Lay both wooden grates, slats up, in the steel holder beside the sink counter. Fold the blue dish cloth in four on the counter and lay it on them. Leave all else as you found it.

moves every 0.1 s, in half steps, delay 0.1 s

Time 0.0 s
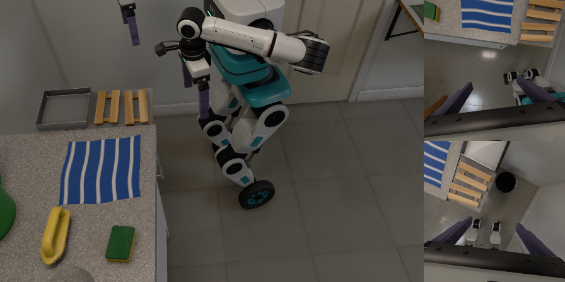C550 R426701544500600500464500593128e426666612 L486699457500600500464500593128e559647446

hold
L501500498
L506504496500498500500
L516512491501496503500
L524520488502494505500e533536487
L529530486504492506500e540546486
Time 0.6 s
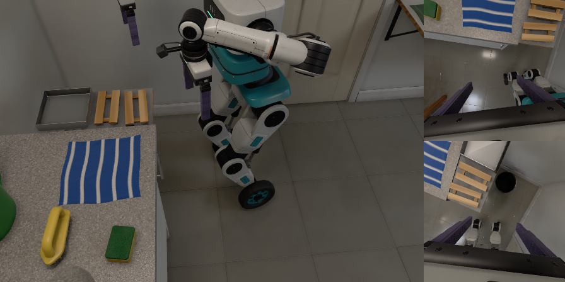C550 R426701544500600500464500593128e426666612 L488701457499600500462500593128e561650445

L529538492506492507500e539560483
L525546501508494507500e534574479
L517550511508498507500e524584477
L508552523507504509500e513588479
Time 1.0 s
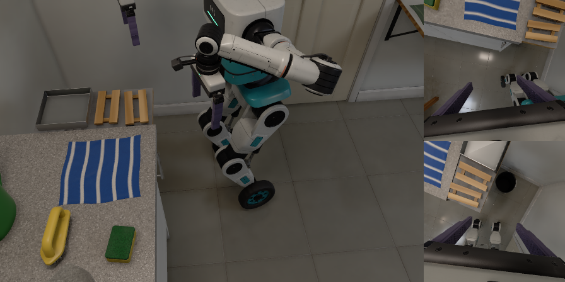C550 R426701544500600500464500593128e426666612 L494709455493600505458493590128e569663441

L498552533506508511500e503588482
L488544541505510510500e486582481
L482536545503514510500e472572485
L480530546503514510500e469564486
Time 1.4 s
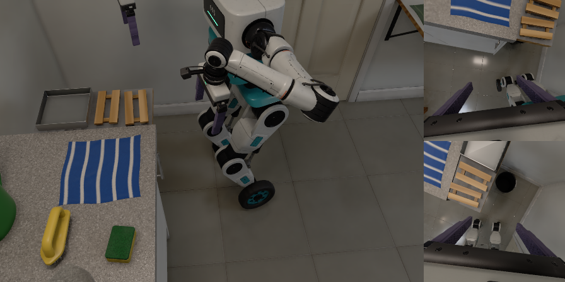C550 R426701544500600500464500593128e426666612 L494718460486599509462486591128e569683436

L479522541501514509500e466548489
L482512534500512506500
L487506523500508504500
L494504510501504503500
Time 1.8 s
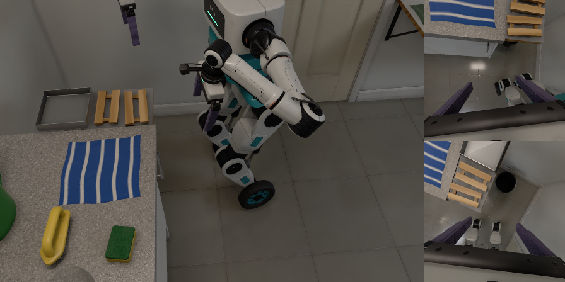C550 R426701544500600500464500593128e426666612 L489724470480597512474483595128e562694434

hold
hold
hold
hold
B500500504
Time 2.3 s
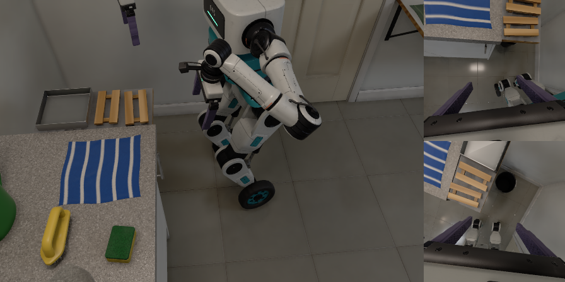C550 R426701544500600500464500593128e426666612 L488725472479597513475483595128e561695434

B500500510
L500500500 B500500518
B501500525
R501500498 L502500501 B501500532
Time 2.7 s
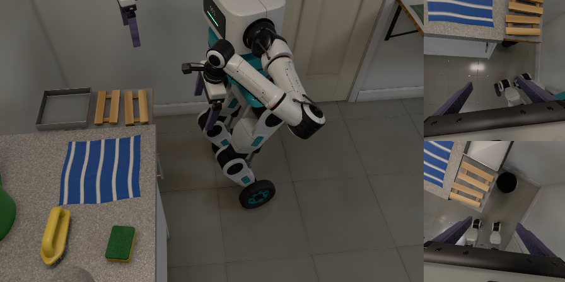C550 R427701541500600500461500592128e425666609 L491725471479597512473482595128e565695435

B501500539
B500500545
B501500551
B501500557
